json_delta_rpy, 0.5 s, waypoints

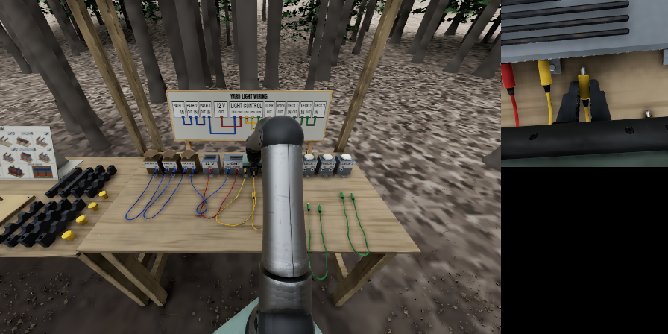R 595 -297 50, 22 -14 -97, -54 -84 0, 11. Head -33 39. Camera 4 104 665, 65 -42 -63, -54 -84 0

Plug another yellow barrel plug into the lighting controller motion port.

{"arm": {"position": {"x": 9.8, "y": -6.1, "z": 0.0}, "rotation": {"roll": 0.0, "pitch": 0.0, "yaw": 0.1}, "grip": 0.00}, "head": {"pan": -0.1, "tilt": 0.0}}
